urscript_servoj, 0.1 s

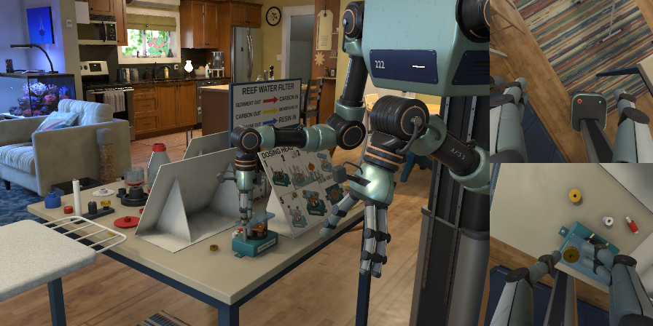R joints -6 13 100 13 -94 114, 377 -296 916, 0 0 -100, -37 -93 0, 29, tips 0 -24 145, 12 23 147, -12 22 146. L joints -17 -1 136 -1 -100 89, 368 243 1062, 34 0 -94, 0 -100 0, 126, tips 0 75 145, 12 -74 147, -12 -74 147. Torso joints 916. Base. Camera 749 845 1386, -30 -92 -25, -95 31 1
servoj([-0.1104, 0.2257, 1.7529, 0.2327, -1.6385, 1.9891]) # right
rq_move(196) # right
set_thumb([0.000, -0.024, 0.145]) # right
set_index([0.012, 0.023, 0.147]) # right
set_middle([-0.012, 0.022, 0.146]) # right
servoj([-0.2949, -0.0128, 2.3816, -0.0133, -1.7406, 1.5613]) # left
rq_move(0) # left
set_thumb([0.000, 0.075, 0.145]) # left
set_index([0.012, -0.074, 0.147]) # left
set_middle([-0.012, -0.074, 0.147]) # left
set_torso([0.916])
set_base([0.000, 0.000, 0.0000])

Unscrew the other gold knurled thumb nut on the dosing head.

servoj([-0.1108, 0.2258, 1.7535, 0.2317, -1.6377, 1.9917]) # right
rq_move(198) # right
set_thumb([0.000, -0.022, 0.145]) # right
set_index([0.012, 0.021, 0.147]) # right
set_middle([-0.012, 0.021, 0.146]) # right
set_base([0.000, 0.000, 0.0002])
